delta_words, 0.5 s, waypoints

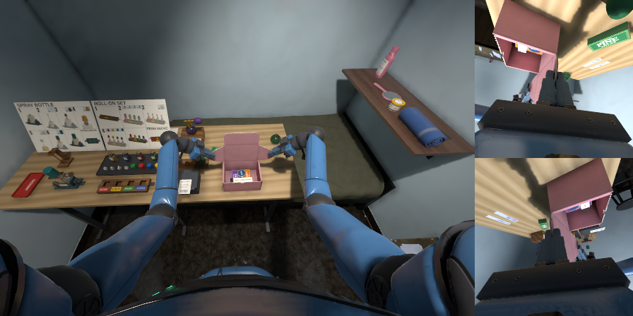R 173 678 555, -69 70 16, -22 0 -97, 2. L -128 678 543, 67 71 22, -30 -1 95, 6. Base. Head -2 52. Camera 854, 0 79 61, 100 0 0

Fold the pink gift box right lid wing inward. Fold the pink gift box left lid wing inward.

R left 11 near 23 cw 22 close 2 L right 12 near 22 ccw 22 close 6 B500500500 E498500
